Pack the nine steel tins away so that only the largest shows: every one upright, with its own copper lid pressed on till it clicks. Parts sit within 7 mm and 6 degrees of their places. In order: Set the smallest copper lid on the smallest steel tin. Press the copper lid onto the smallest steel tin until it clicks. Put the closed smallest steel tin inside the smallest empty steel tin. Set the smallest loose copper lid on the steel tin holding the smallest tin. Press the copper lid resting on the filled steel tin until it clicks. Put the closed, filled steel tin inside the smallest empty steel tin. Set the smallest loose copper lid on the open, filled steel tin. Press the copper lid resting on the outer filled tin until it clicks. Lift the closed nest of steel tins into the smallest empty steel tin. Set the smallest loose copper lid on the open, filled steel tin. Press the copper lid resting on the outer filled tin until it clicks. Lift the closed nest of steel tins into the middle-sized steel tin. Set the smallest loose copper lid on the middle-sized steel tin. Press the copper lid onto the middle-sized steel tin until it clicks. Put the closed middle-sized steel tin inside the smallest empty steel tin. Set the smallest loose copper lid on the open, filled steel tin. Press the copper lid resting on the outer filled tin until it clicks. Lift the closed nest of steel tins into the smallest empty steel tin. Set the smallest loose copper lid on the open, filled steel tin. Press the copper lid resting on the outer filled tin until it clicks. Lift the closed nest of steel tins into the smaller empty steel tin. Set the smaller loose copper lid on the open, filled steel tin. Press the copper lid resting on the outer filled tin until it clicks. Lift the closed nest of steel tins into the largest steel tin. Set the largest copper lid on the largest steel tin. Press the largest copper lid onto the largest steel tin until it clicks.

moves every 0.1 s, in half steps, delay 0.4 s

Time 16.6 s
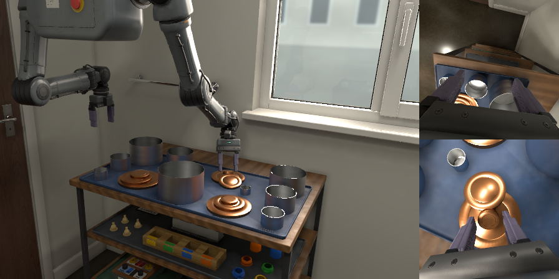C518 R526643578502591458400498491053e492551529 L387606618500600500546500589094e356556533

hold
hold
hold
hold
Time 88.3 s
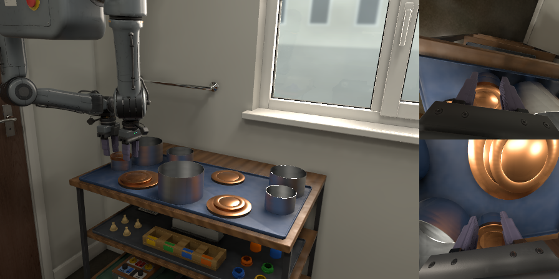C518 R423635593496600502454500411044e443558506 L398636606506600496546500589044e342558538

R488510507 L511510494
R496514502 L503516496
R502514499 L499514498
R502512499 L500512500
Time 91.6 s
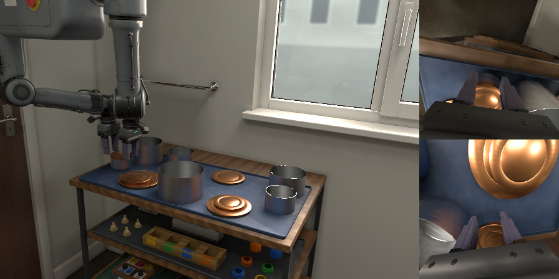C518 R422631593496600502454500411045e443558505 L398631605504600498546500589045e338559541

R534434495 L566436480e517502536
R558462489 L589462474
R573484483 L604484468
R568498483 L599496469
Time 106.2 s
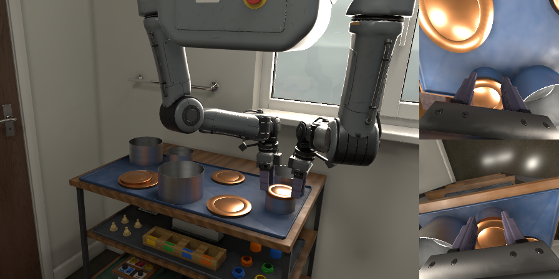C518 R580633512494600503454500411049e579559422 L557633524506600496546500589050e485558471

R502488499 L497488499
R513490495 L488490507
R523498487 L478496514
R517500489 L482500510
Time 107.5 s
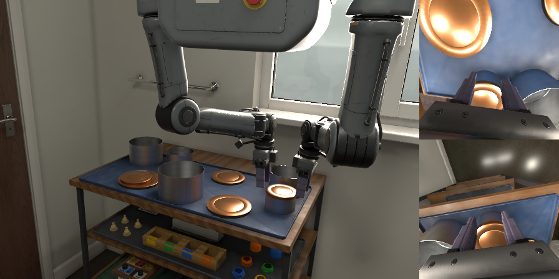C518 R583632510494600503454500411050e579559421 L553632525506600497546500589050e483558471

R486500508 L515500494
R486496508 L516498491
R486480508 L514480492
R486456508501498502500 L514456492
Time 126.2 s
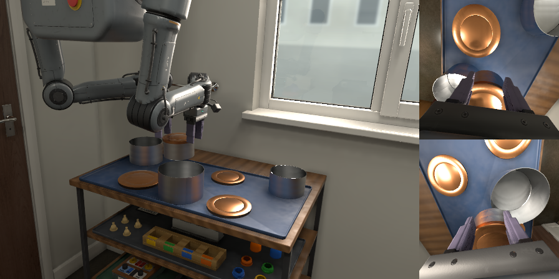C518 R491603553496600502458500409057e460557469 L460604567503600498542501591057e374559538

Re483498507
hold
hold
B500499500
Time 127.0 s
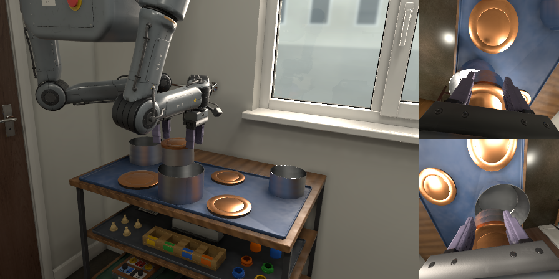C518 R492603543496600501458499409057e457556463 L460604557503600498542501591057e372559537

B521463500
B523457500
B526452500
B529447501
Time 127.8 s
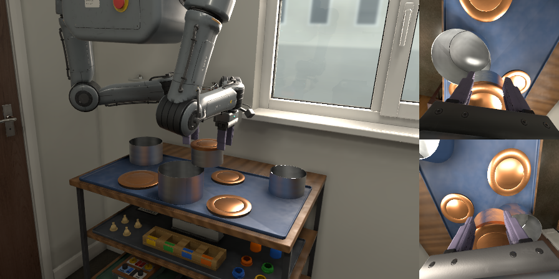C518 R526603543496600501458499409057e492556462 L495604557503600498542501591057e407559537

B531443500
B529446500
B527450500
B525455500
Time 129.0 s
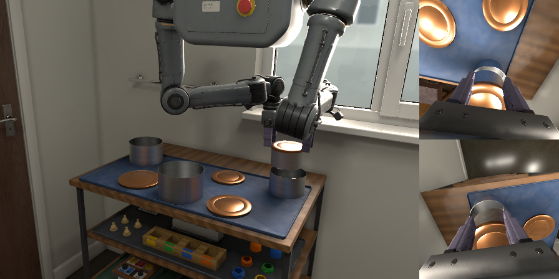C518 R595603543496600501458499409057e561556462 L564604557503600498541501591057e476559536

hold
hold
hold
R489510509504498507500 L517502497500500496500
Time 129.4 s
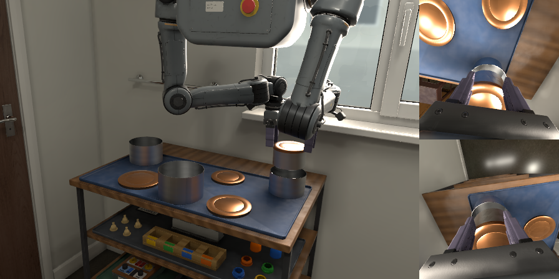C518 R595603543496600501458499409057e561556462 L564604557503600498541501591057e476559536

R491526512505498509500 L521516500501500497500
R491542512 L521532500503500496500
R490556510506498506500 L518546499
R488566507 L516558496500500496500
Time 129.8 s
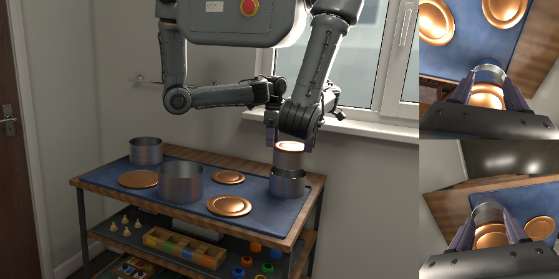C518 R596604543495600502458499409057e561556463 L565605557503600498541501591057e477559537

R487566505 L515560494
R488554507 L516550496499500494500
R486542508 L515538494
R486530508 L513526495
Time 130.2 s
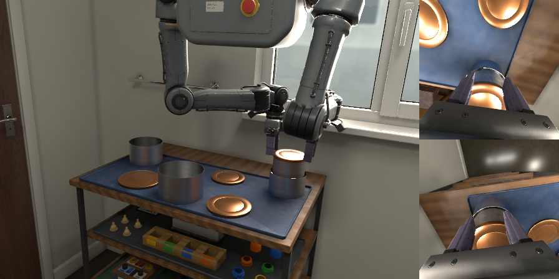C518 R596616544493600503458500409057e567557461 L565616558501600500542500591057e478559535

R488520507 L514516497
R491510505 L512506498
R495502503 L506496499
R505498497 L493494504
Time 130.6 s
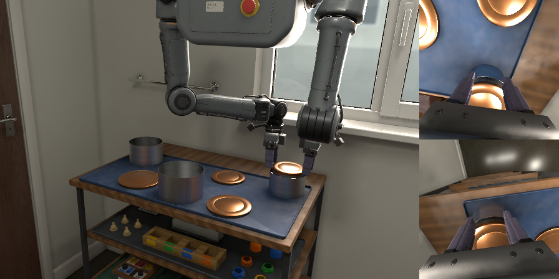C518 R597627544493600503458500409057e573557459 L565626558501600499541500591057e480559532

R517496493502498503505 L483492510500500496505
R515484494 L483486507
R498472501 L490476506
R473472513 L472476516
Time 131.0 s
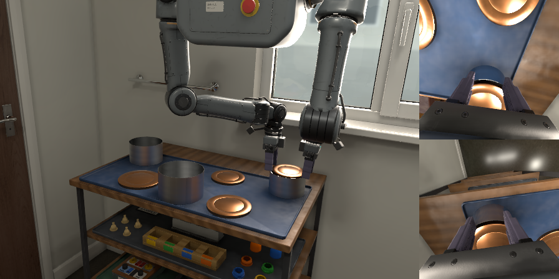C518 R597628544492600504459501409056e573557459 L565627558503600499542499591056e479559530

R449478524499502498500 L447482527498502501500
R425488535 L423492538
R415496540499502498500 L412498544499502498500
R410500543 L407500547499502498500
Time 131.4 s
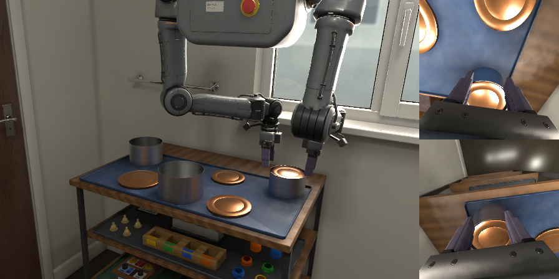C518 R597623544491599505459501409062e569557460 L561623561504600499542499591062e474559530

R408500544498502501500 L408500549499502498500
R408498544498504501500 L409500551500502500500
R408500544500504500500 L408502549500504500500
R410510543 L408510549
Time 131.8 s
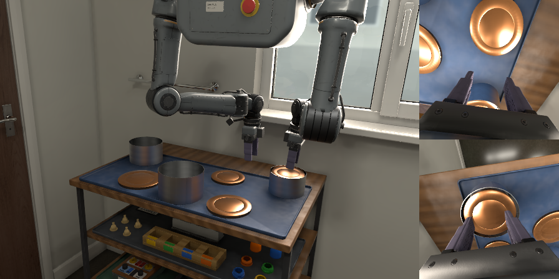C518 R578622553493600504458500409062e576558462 L542622570505600498543500590062e464558522

R413522541500502500500 L411522545500502500500
R425542537500502500500 L424542540
R442558528 L441558530500500500500
R468556516500500500500 L469556517e523502503
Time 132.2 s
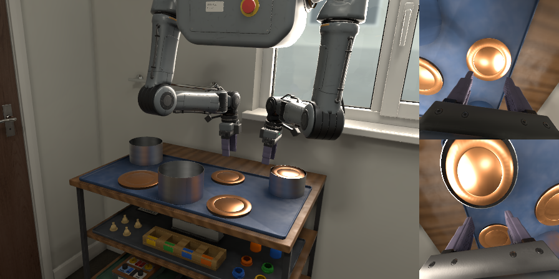C518 R558623562493600503456500410062e579559473 L521623581505600497545500589062e465556510

R487544505 L488544507
R498524501 L497526502
hold
R500500500
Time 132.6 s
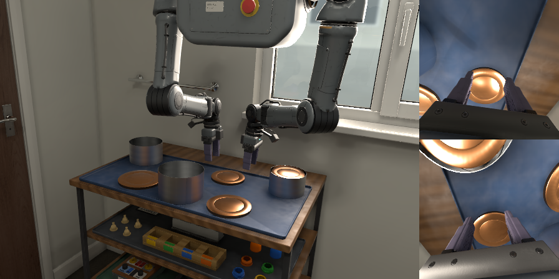C518 R545635569494600503455500411062e579558485 L508635587506600497546500589062e471555508

R500500500
R500502500 L502502499
R499514498500502500500 L502514499500502500500
R499528498 L502526499
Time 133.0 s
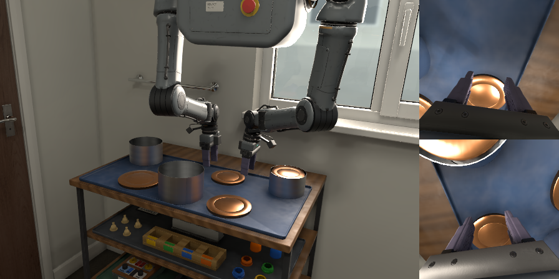C518 R545637569494600503455500411062e579558486 L508637588506600497546500589062e472556509

R499536498 L502534499
R500538500 L500538500
R500532500 L500534500
R500524500 L499526498
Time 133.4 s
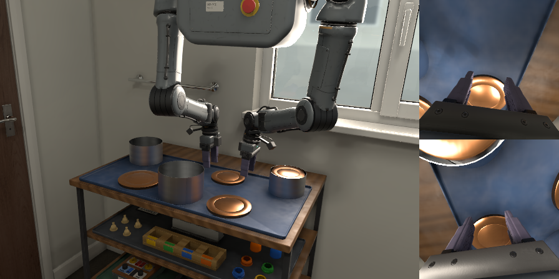C518 R544640568494600503454500411062e579558487 L508640587506600497547500588062e472556510

R495514503 L505512497
R490504506 L511504496
R486500508 L513500495
R487496505 L512496493
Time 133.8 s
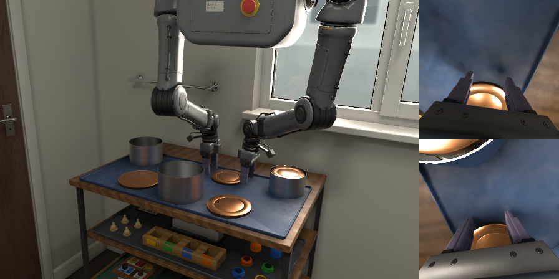C518 R544648568494600503454500411062e579558490 L508648587506600497547500589062e473557512

R487480505 L512480493
R489458504 L514460492
R497432502 L522436490
R507414496 L532418484
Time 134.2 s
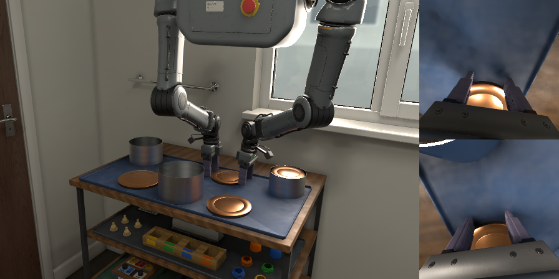C518 R543648569495600502454500411062e578557491 L509648586505600497546500589062e472557512

R529414486 L554416474
R550424475 L574428464
R567446465 L592450456497500495500
R577468462 L603468450
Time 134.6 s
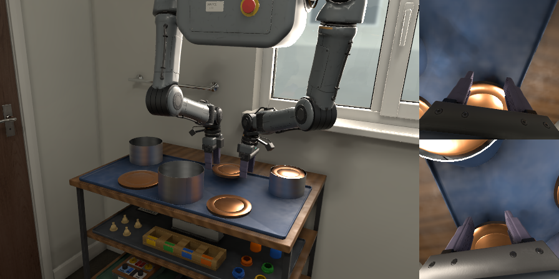C518 R545635568495600502454500411062e580558485 L511635585504600498547500589062e468556510

R582484459 L608482447
R582490459 L608490447
R583494456 L610492446
R583494456 L608492447
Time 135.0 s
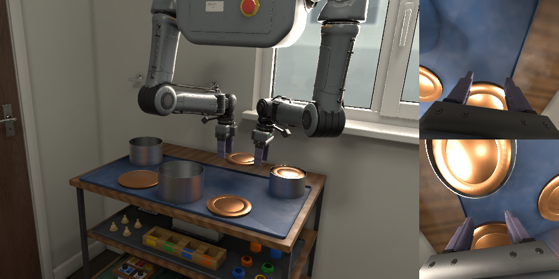C518 R561623560495600502454500411062e581559471 L528623577504600497546501589062e463556515

R580494458 L606492448
R574496461 L599492452
R557496471 L581492460
R535498481 L560492471
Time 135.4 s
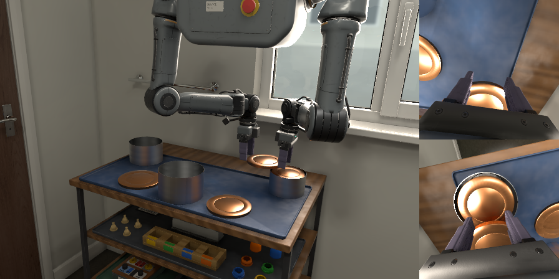C518 R582622550495600503454500411062e577558460 L548622567503600497546501589062e468559525

R511500491 L536494482
hold
hold
hold
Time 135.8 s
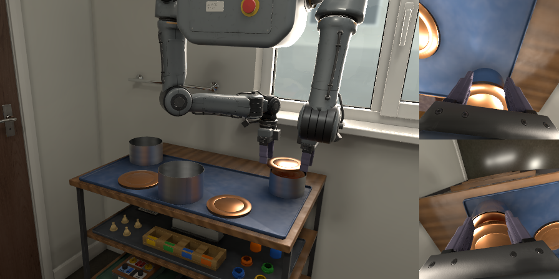C518 R597621543495600503454500411062e572557458 L563622560503600497547501588062e477559530

hold
R489504504508500502500 L512498493505498493500
R488510502512500500500 L511504491510498492500
R487516501513498499500 L510510490511500491500
R489520504513498499500e519494469 L511514491510500490500e490500499
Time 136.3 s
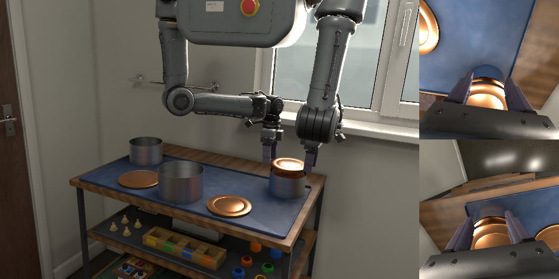C518 R598621542495600502453500411062e572557458 L564622559504600497547501588062e478559530

R489518504 L512512493
R489512504 L512508493
L514502497
R490502508 L515498498500500496500
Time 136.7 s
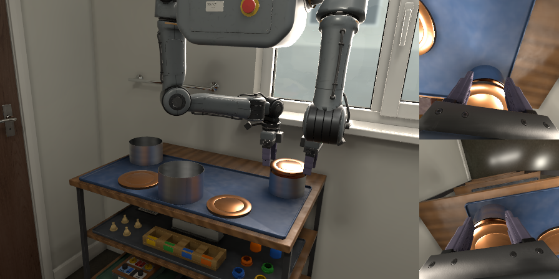C518 R598624542497599510454508412062e577556451 L564624559506600505547493588062e474559532

R491500509 L515496498
R492500511 L516494500
R491500512 L516496500
R491500509 L515496498498500497500
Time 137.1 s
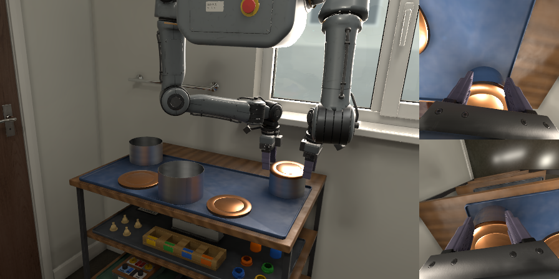C518 R598626542498599511454509412063e579556450 L564626559507600506546491588062e475559532

R492502511498498505500 L516498500496500497500
R492502511497500506500 L516500500494500497500
R492504511495500507500 L516500500492500498500
R491506509495498507500 L515500498491498500500
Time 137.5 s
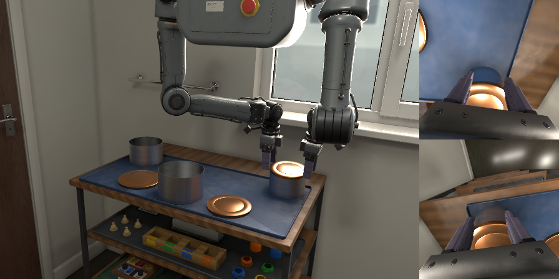C518 R598627542498599511454509412063e579556452 L564627560506600506547492588062e476559532

R491504509497498506500 L515500498493498499500
R491502509 L515500498
hold
R491500509
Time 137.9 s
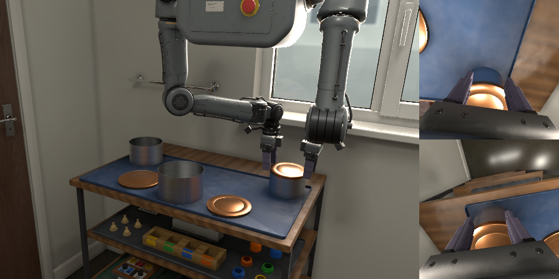C518 R598628543495600505453502412063e575557457 L565628560504600501547497588063e479559530

L515496498
hold
L513494499
R499498503 L506494503
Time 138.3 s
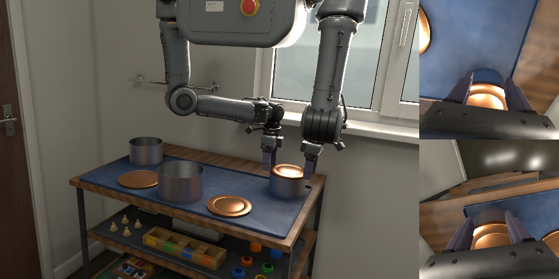C518 R598629543494600503454500411063e575557458 L565628560503600499547500588063e480559530

R506496499 L498494508
R507490496500500500500 L496490505497500495500
R503484496497500499500 L498486497495500496500
R489488501 L508490489
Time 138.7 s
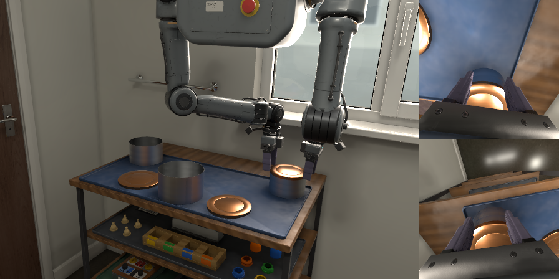C518 R598629543493600504454500411062e575557458 L565628560503600499547500588062e480559529

R480498509 L517498490
R488508507 L515508494
R498514501 L507514496
R500514500 L499516498
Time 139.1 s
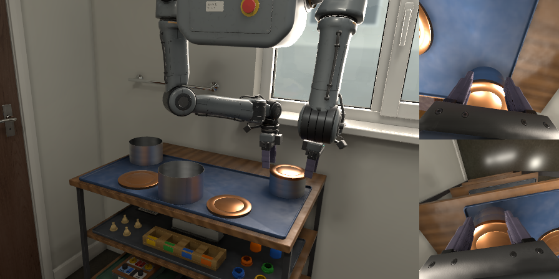C518 R597626543493600503454500411062e573557459 L565626560506600497547500588062e479559527

R497514499 L500512500
R497516499 L499514498
R497516499 L500514500
L500514500
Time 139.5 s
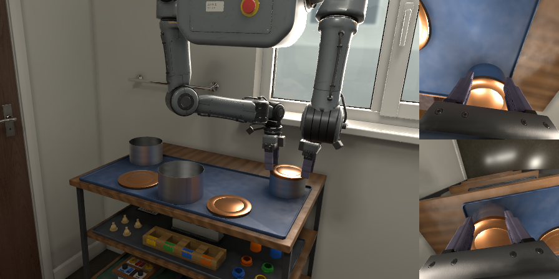C518 R597628544493600504454500411062e575557458 L567628559506600497546500589062e481559527

hold
R499510498 L500508500
R499502498 L499500498
R499496498 L500492500
R501490497 L498488501
R512490493 L486490508
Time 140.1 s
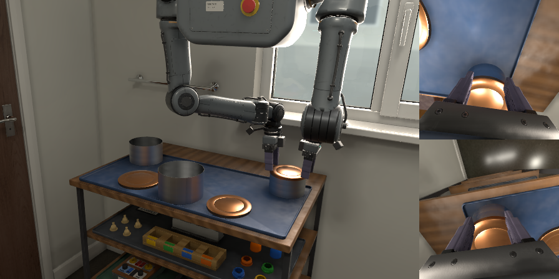C518 R597628544493600504454500411062e574557458 L567628559506600496546500589062e481559527

R521496488 L476496511
R516500491 L482500508
hold
L501500502
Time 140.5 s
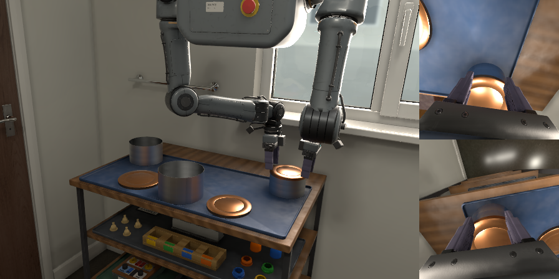C518 R597627543493600503454500411062e573557459 L566626559506600497546500589062e480559527

hold
hold
R500504500499500498500 L500506500
R500510500 L497510499500498500500
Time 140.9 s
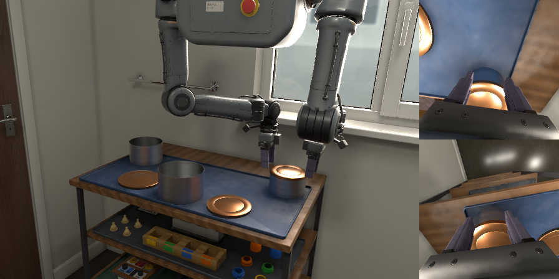C518 R600626542493600503454500411062e572557459 L563626561506600497547500588062e478559527

R502514499 L499514498
R498514501 L500514500
R495508503 L505508497
R491502505 L509502495
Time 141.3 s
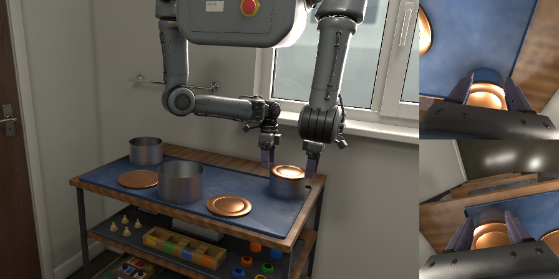C518 R600627542494600503454500411062e574557458 L563627561506600497546500589062e478559527

R490500506 L512502493
R488500507 L513500495
R486500508 L517498493
R481500511 L520498491
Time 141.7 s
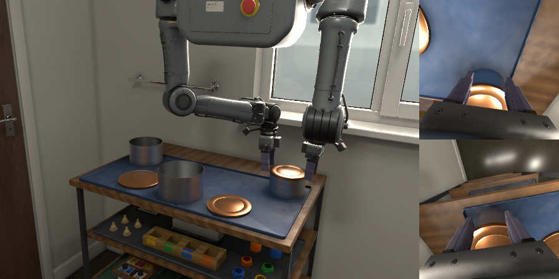C518 R599629542494600503454500411062e576557458 L564629560506600497546500589062e480559526

R481500511 L522498490
R481498511 L522496490
R481484511 L520482491
R476466514 L517464493
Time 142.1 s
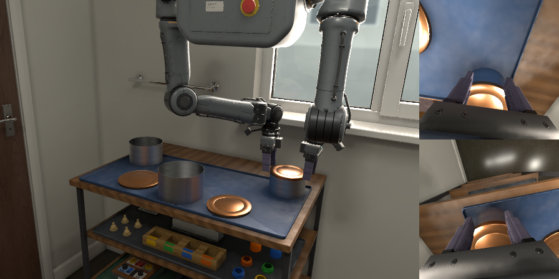C518 R598629543496600502453500412062e578557457 L564629560504600497546501589062e480559528

R460448527 L499444507
R440440540 L479434521
R422444553506498506500 L461438533
R411452558 L452448538
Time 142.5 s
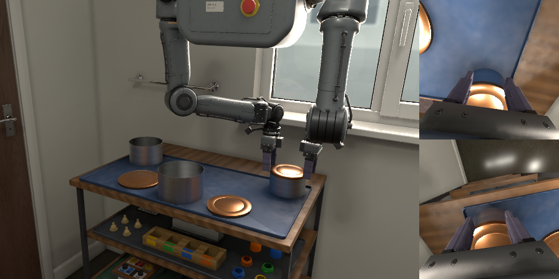C518 R598626543497600501453499412062e577558458 L564627560503600497546501589062e480559529

R406458561 L445454542
R403460565 L442458544
R402462566 L442460544e484496468
R402462563 L442462544
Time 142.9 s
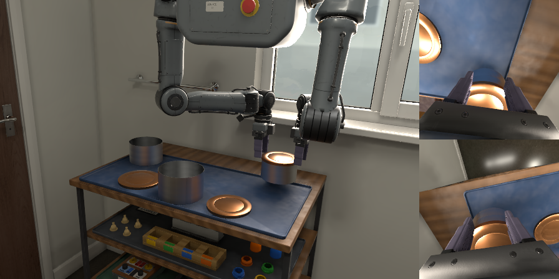C518 R584614552497600501453499412063e574558462 L551614569503600498546500589062e470559529

R406462561 L445464542
R410464557 L451468536
R426470548 L464474527
R442476537 L481480515
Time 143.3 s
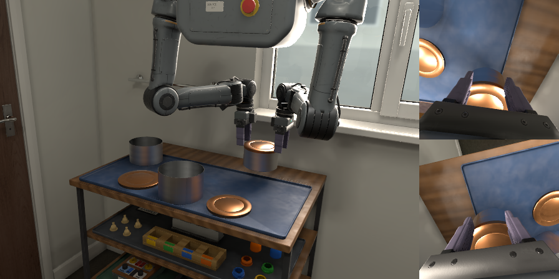C518 R569608562497600501453499412063e575559473 L536608579503600498546500589063e463558525

R463484523 L501488502
R474490515 L513494495
hold
hold
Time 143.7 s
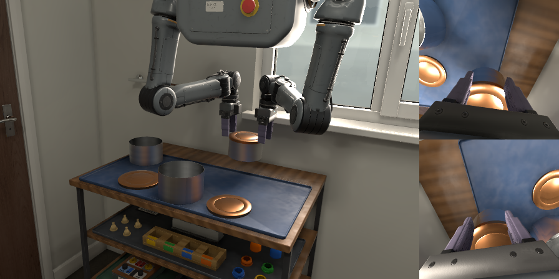C518 R558603570497600501453499412063e573558482 L524603587504600498546500589063e462557521

B500501500
B499505500
B499512500
B498521500
B497530500
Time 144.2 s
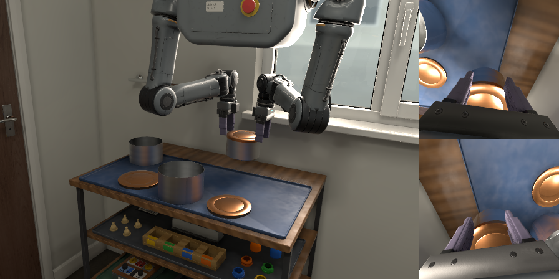C518 R557603570497600501453499412063e573558482 L523603587503600498546500589063e462557521

B496538500
B495546500
B494552500
B494557500
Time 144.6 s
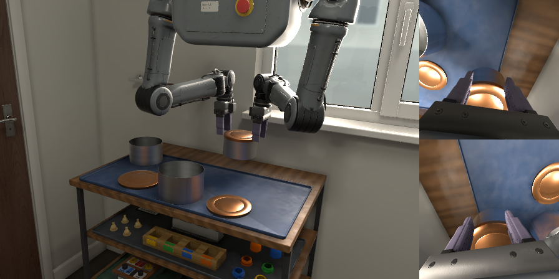C518 R551603573497600501453499412063e565558485 L517603590503600498546500589063e454557525

B494561499
B494564499
B493566500
B493567500
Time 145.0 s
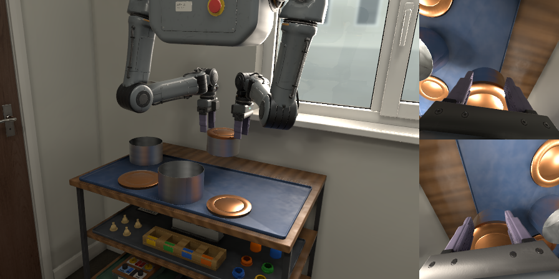C518 R531603581497600501453499412063e544558494 L497603598503600498546500589063e433557534

B493567500
B493566500
B494563500
B494560500
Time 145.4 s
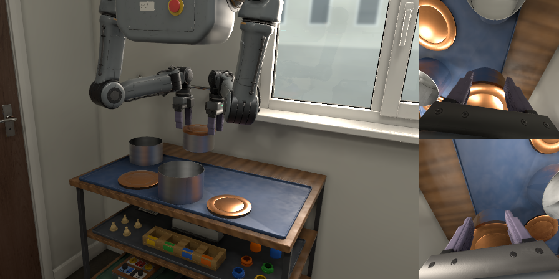C518 R504603592497600501453499412063e516558506 L470603610503600498546500589063e406557545

B494555500
B495549500
B496542499
B496535499
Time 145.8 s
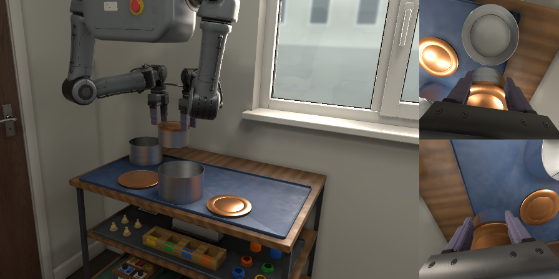C518 R477603604497600501453499412063e490558517 L443603621503600498546500589063e379557556

B497528500
B498519500
B499510500
hold
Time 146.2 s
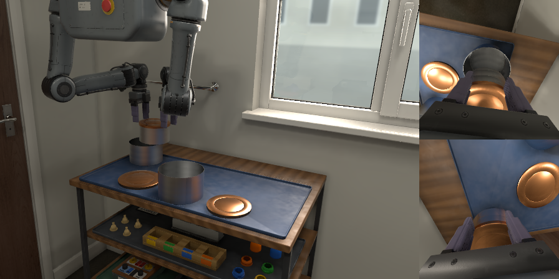C518 R458603612497600501453499412063e472558525 L424603630503600498546500589063e361557564

hold
hold
hold
hold
